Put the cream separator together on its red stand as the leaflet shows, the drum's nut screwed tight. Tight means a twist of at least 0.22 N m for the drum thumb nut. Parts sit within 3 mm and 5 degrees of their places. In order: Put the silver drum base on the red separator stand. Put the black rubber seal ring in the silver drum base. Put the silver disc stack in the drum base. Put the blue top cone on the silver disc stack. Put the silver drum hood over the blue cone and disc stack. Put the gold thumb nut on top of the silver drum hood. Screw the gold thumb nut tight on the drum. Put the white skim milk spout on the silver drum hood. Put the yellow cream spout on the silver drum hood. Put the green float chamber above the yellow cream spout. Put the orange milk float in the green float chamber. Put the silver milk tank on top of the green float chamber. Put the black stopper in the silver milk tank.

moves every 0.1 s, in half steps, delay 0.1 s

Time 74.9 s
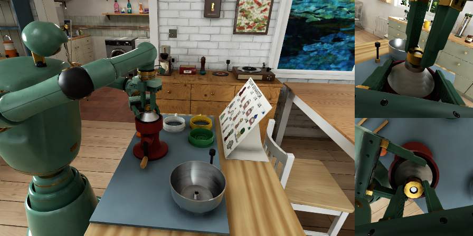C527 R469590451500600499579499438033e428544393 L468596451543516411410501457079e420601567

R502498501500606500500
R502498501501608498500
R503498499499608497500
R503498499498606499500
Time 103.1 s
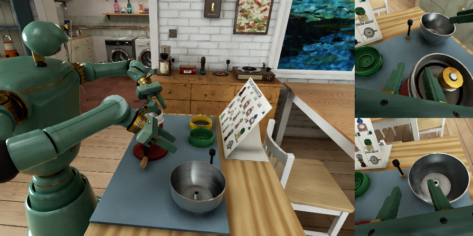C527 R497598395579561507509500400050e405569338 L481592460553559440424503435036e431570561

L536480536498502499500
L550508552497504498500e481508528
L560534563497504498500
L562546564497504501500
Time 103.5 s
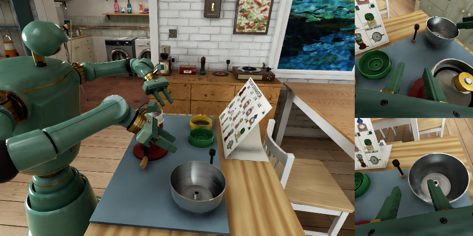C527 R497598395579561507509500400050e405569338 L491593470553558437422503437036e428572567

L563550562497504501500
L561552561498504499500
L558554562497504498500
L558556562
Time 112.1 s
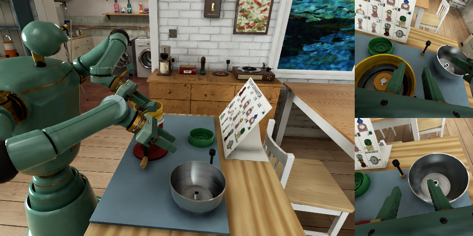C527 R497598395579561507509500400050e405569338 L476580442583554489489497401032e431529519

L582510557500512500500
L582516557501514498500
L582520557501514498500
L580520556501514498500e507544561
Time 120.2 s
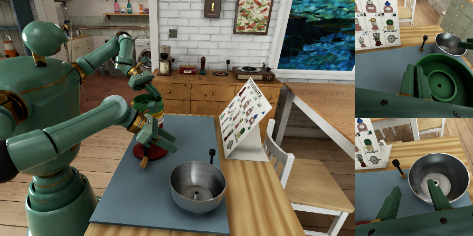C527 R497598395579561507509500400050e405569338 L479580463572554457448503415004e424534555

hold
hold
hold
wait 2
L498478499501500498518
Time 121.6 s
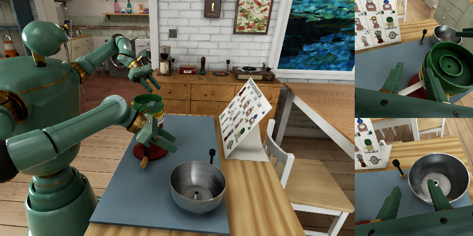C527 R497598395579561507509500400050e405569338 L471582480563556447434503425040e409544578

L426580525502518504500e465554546
L431588514502518504500e475552534
L442594507501520505500e485560524
Re500502500 L456598499501518505500e497568517
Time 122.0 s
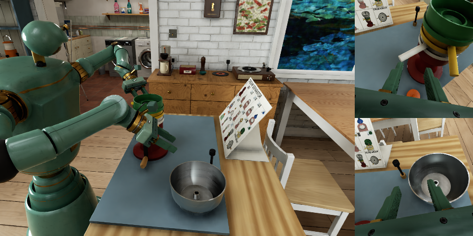C527 R497598395579561507509500400050e405569338 L457601485554559440424502435040e403557586

L469598497502518504500e505564508
L482588496502516504500e509556501
L489576495501512503500
L495560497502510501500
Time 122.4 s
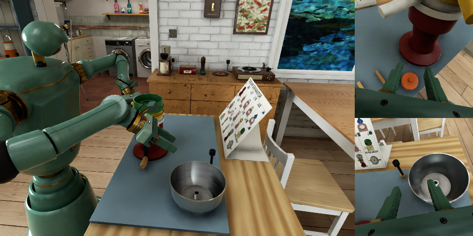C527 R497598395579561507509500400050e405569338 L451621484544561434417501444040e405569586

L497546498502508501500e508526495
L498526499
L498508499
hold
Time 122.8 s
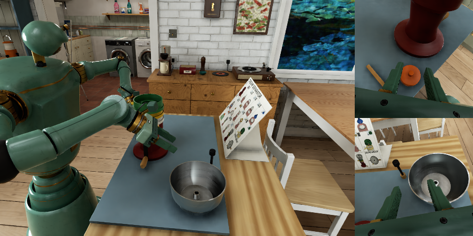C527 R497598395579561507509500400050e405569338 L451629484541561433414501448040e406573586

hold
L504508493
L509518489497500501500
L509524489
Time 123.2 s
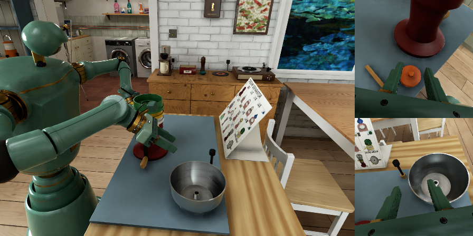C527 R497598395579561507509500400050e405569338 L452631483541561432414500448040e408574585

L505526491
L500522496
L500516500e498520499
L500508500e496514502
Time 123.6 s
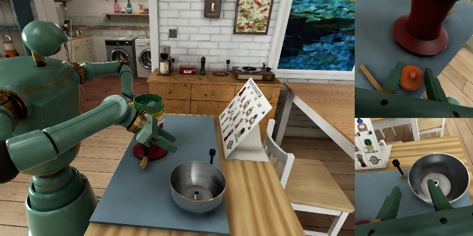C527 R497598395579561507509500400050e405569338 L453636481541561432414500448040e409578584

Le499504502
hold
L498500499500502500500
hold
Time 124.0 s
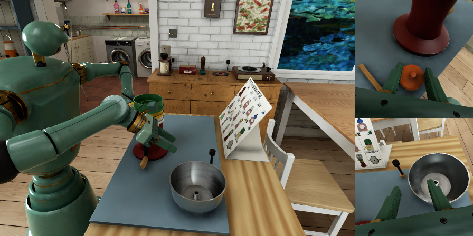C527 R497598395579561507509500400050e405569338 L453636481541561432414500449040e409579584

hold
L499498502500500500467
hold
hold
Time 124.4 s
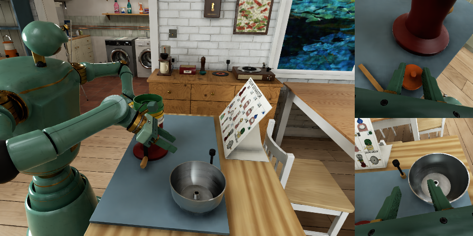C527 R497598395579561507509500400050e405569338 L453636482540561432414500449010e409579584

L498500499
hold
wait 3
L500480500
L500456500
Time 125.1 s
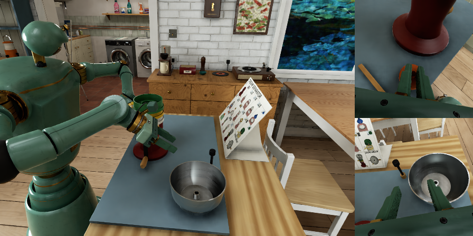C527 R497598395579561507509500400050e405569338 L453636481540561432414499449010e409578584

L500436500
L500422500
L503406499
L505396499500500500500
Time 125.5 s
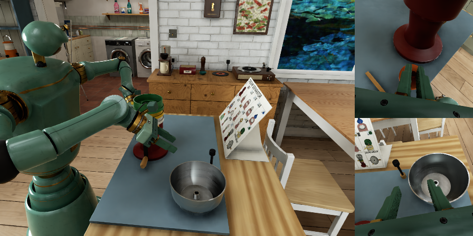C527 R497598395579561507509500400050e405569338 L453621481540561432414500449010e407570585

L508390498e491446504
Re500498500 L511388497e495446497
Re499496502 L516390496e497452493
L524390496e502454489
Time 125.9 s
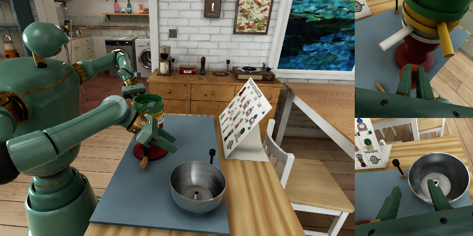C527 R498598395579561507509500400050e405569338 L455598481541561432414500449010e405559585

L532394494e510456483
L545402492
L566418489
L580438481
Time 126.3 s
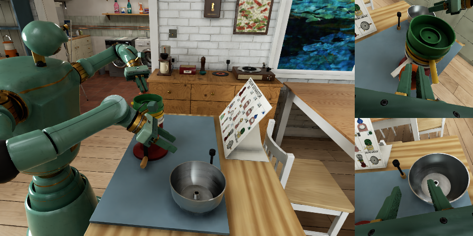C527 R497598395579561507509500400050e405569338 L464576480540561432414500449010e410550580

L574448459
L554450435
L512456416e538452434
L475464407
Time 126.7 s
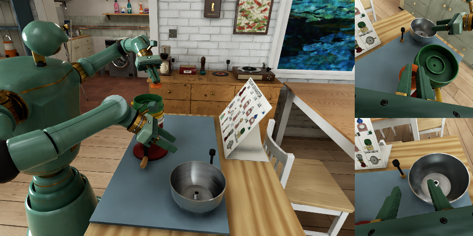C527 R498598395579561507509500400050e405569338 L478565469540561432414499449010e420542566

L459488414499498497500
L461514427
L474538454
L488550478
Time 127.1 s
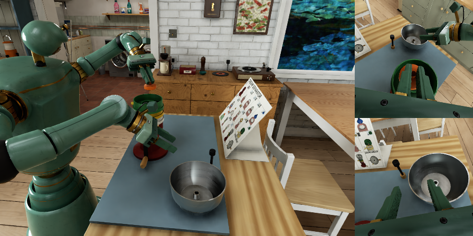C527 R497598395579561507509500400050e405569338 L470564452541561432414500448010e424537557

L494546494
L497536501
L497520501
hold
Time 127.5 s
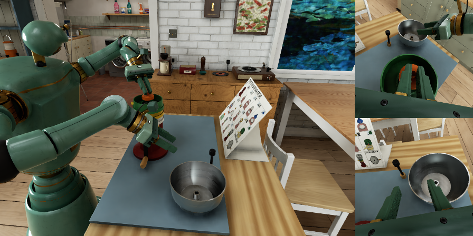C527 R497598395579561507509500400050e405569338 L469574450541561432414500448010e426540557

hold
hold
L499506502
L499514502499500502500
L499518502
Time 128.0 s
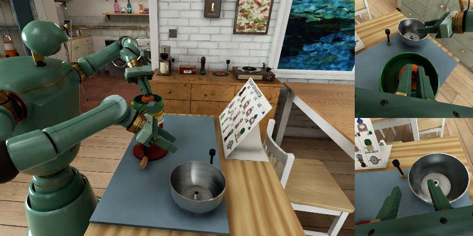C527 R497598395579561507509500400050e405569338 L469575450541561432414500448010e426540557

L499520502
L497518501e501502498
L498512499
L500504500
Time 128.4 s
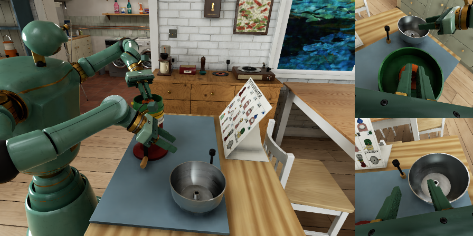C527 R497598395579561507509500400050e405569338 L469579451540561432414499448010e426541557

hold
L499500502
hold
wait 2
L498500499500500500520
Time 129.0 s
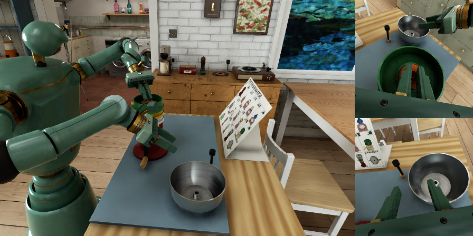C527 R497598395579561507509500400050e405569338 L469579451540561432414499448010e426542557

hold
hold
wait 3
R510502483503500499490 L499480502
R523506462504500498500 L497464505
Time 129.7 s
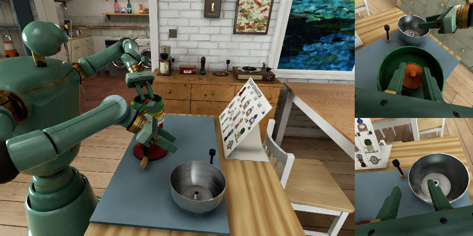C527 R498598395579561507509500400050e404570338 L469579451540561432414499448030e426541557

R534510444505500496500 L492464525500498500500
R542512435507500497500 L484472549
R550514425508500495500e490512494 L478490571
R554516416508500495500 L473508582501500498500
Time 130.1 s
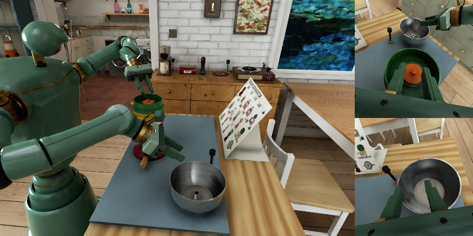C527 R506601382580559510509504400040e402573336 L467572458541561432415499448030e420541566

R554518416508500495500 L470522587
R551524421508502495500 L472528588502498501500
R542528435508502495500 L475530583502498501500
R532532447507500497500 L477528573
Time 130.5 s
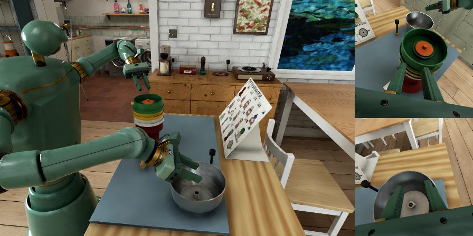C527 R518606364582556512508510401040e403577337 L461577477543560433415500447030e408550581

R522532464505500496500 L479528562500500500500
R513532480 L483528551
R505520491 L487528537
L492526525
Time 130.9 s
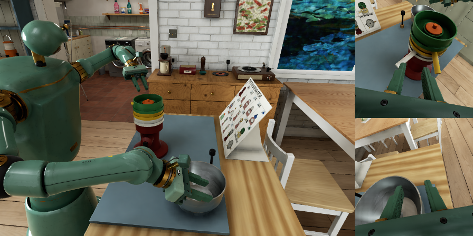C527 R522613358583554514509512401040e405581339 L457583489543560433416500446030e398558589

L494516513
hold
hold
hold
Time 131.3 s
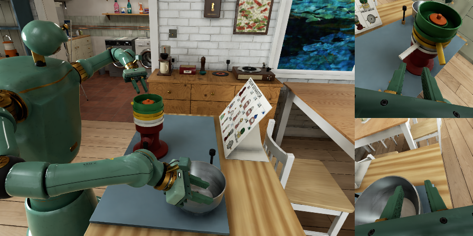C527 R522614358583554514509512401040e405581339 L456586491543560433415500447030e396560590

R499514502 L500498500501498498500
R500530504
R501540503 L498500499500500500500
R499542502
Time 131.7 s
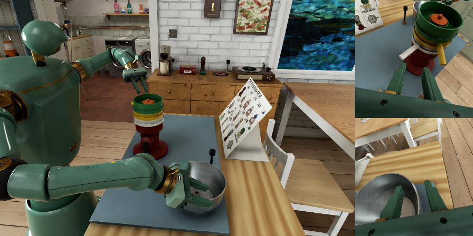C527 R522619358583554514509512401040e405583339 L457586491543560433416501446030e396560590

R498534499
R498524499
R498512499
hold
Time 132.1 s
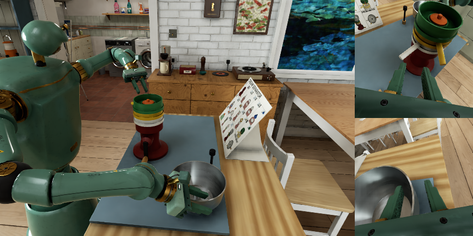C527 R522625358583554514509512401040e405586340 L456586491543560433416501446030e396560590

hold
hold
R499498502
R499498502500500500460
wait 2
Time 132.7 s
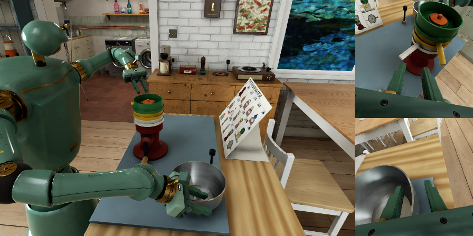C527 R522625358583554514509512401019e405586340 L456586491543560433416501446030e396560590

hold
hold
hold
R498480499500498500500
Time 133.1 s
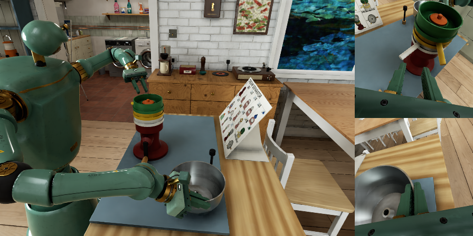C527 R522625358583554514509512401004e405586340 L456586491543560433416501446030e396560590

R497460501
R498438503500496500500
R497422505501496498500
R495408509501494498500
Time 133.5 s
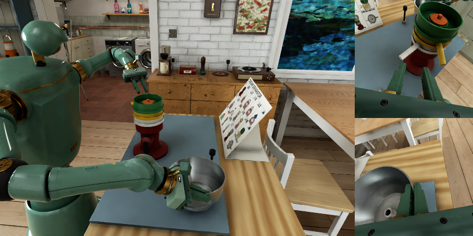C527 R522613359582555516511511401004e405581339 L457586491543560433416501446030e396560590

R492400514500494500500e498452492
R487396520502494501500e499450495 Le498494499
R484394526503492499500e499454497
R482396533501492498500
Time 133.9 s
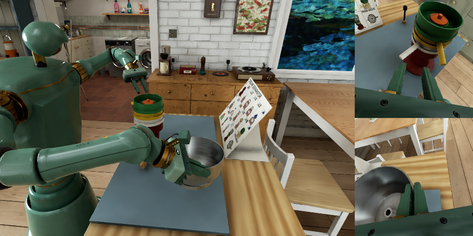C527 R520592362581555520516511402004e404571338 L457586491543560433416501446030e396559590

R478400540500492500500
R474406550502492501500
R470412557503492499500
R463420564501494498500
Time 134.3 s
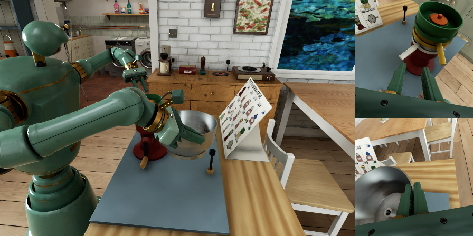C527 R514572373580555525522511403004e404562338 L457586491543560433416500446030e396559590

R461426572500494500500
R457436577502492501500
R456446583502492501500
R453454588500492500500
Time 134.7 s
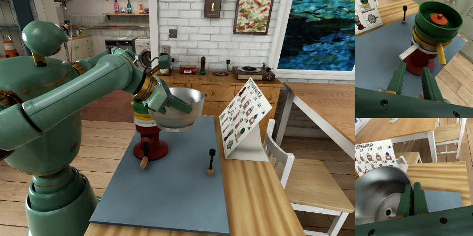C527 R506558389579555528527511404004e404555340 L457586491543560433416501446030e396559590

R449462591500492500500
R448468592502492501500
R449472591502492501500
R451474592502492501500e511470523
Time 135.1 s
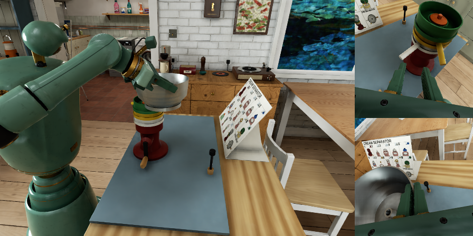C527 R495551409577555533532511406004e406549343 L457586491543560433416501446030e396559590

R451480592502492501500e512468526
R452490586502492501500
R457500574500494500500
R466516559500494500500
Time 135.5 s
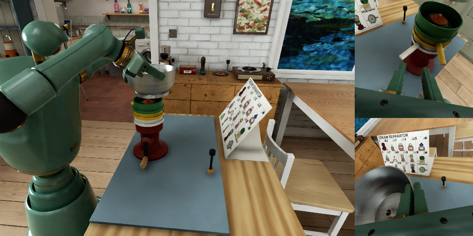C527 R485549427575555536537510408004e409544349 L456586491543560433416501446030e396559590

R477526542502494501500
R485530524
R495528509
R497516501
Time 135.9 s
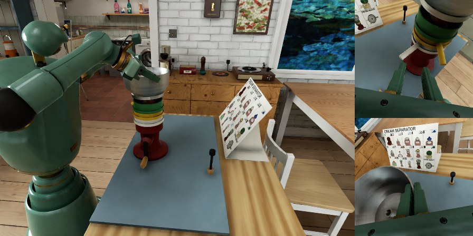C527 R482555433574555538539511409004e411546350 L456586491543560433416501446030e396559590

R498504499
hold
hold
R498504503505500503500
R500512504509500505500
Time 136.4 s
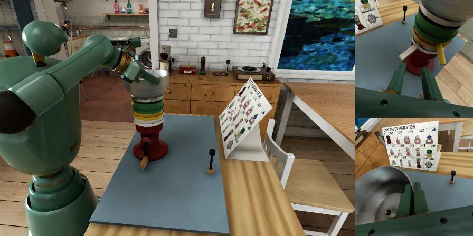C527 R482556433574555538539511409004e411547350 L456586491543560433416501446030e396559590

R500518504510500504500
R499520502
R497518501503498502500
R496512500
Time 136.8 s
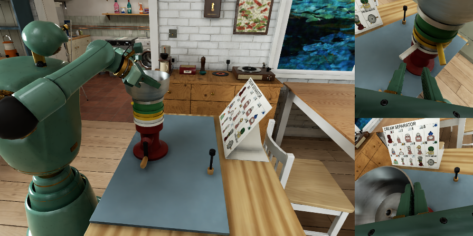C527 R482561434573555541539516409004e412550349 L457586491543560433416501446030e396559590

R497506501502500501500
hold
hold
R498498499
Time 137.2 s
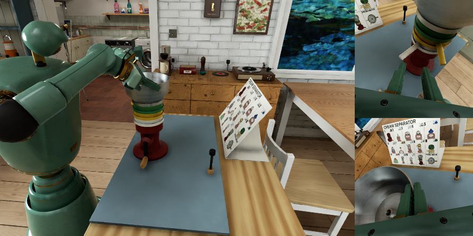C527 R482562434572555542539517410004e412551349 L456586491543560433416501446030e396559590

R498500499500500500524
hold
hold
hold
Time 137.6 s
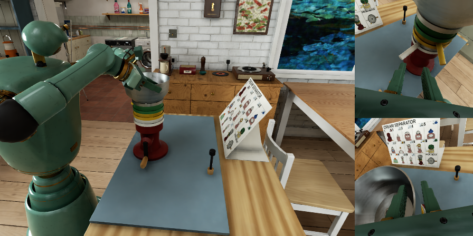C527 R482562434572555542539517410028e412551348 L456586491543560433416501446030e396559590

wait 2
R497478501500500500524
R501458498
R517450492498500499500
R537458482
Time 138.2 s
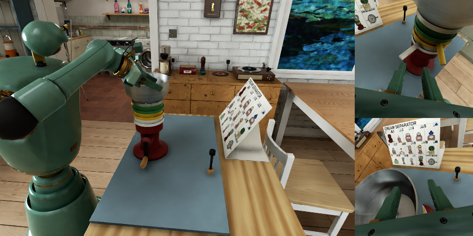C527 R483556434572555541539517410052e412548350 L456586491543560433416501446030e396559590

R561490469498498496500
R580520457496496495500
R588540453496496495500
R585548456496498495500 L500498500
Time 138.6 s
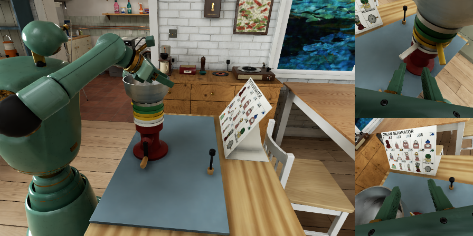C527 R497556426573555541541513410052e414552351 L456586491543560433416501446030e396559590

R582554459496498495500
R579562459496498495500
R574570463494498494500e516538512
R566578468494498494500
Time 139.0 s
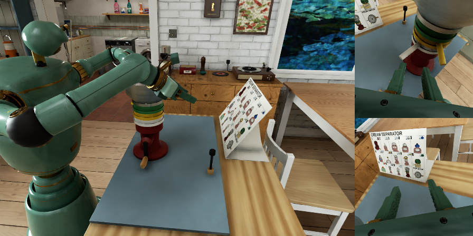C527 R515569418573554541544509411052e419560354 L457586491543560433416501446030e396559590

R556586473496498495500
R548594480496498495500
R537594485496498495500
R529592492496498495500
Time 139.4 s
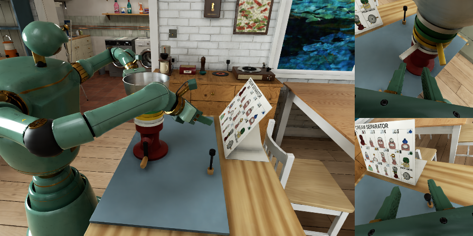C527 R527588412574554541546505411052e422571358 L457586491543560433416501446030e396559590

R519584495496498495500
R512572496
R507558500497500498500
R504544500
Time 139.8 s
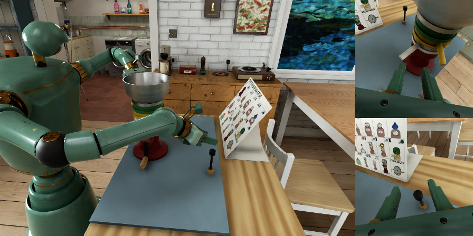C527 R530605411574553541547501412052e423579360 L457586491543560433416501446030e396559590

R502524501
hold
hold
R498498499500498500500
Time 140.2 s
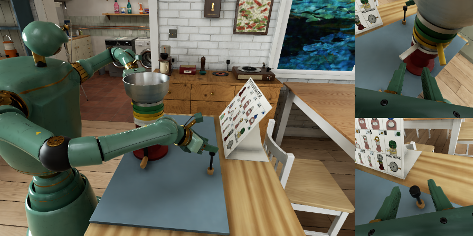C527 R531610412575553540547500412052e423581361 L457586491543560433416501446030e396559590

hold
hold
R506510509
R517522515
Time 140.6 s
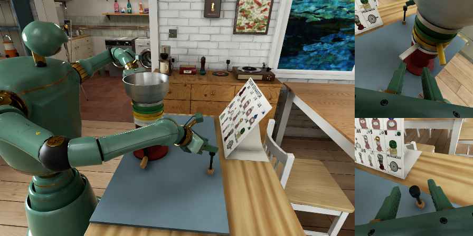C527 R531610412574553541548500412052e424581362 L457586491543560433416501446030e396559590

R518532516499500497500
R513534510
R507530504
R501522503
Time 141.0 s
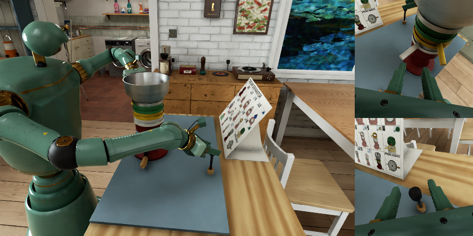C527 R535617415575552541548499412052e426585367 L457586491543560433416501446030e396559590

R498512499
R498504499
hold
hold
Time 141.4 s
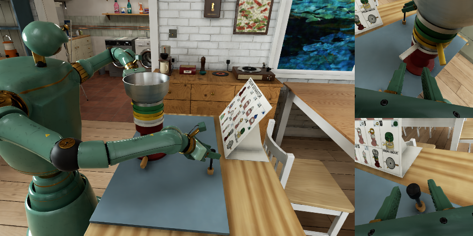C527 R535620415575552541548499412052e426586367 L457586491543560433416501446030e396559590

R500498500500502500462
hold
hold
hold
hold
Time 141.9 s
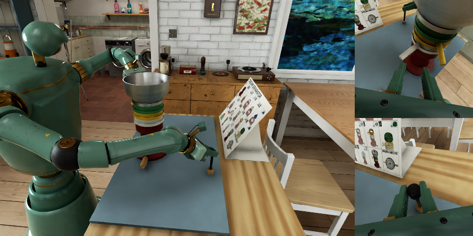C527 R535620415575552540547499412022e426586367 L457586491543560433416501446030e396559590

hold
R497482501
R497462501
R497438501
R497422501
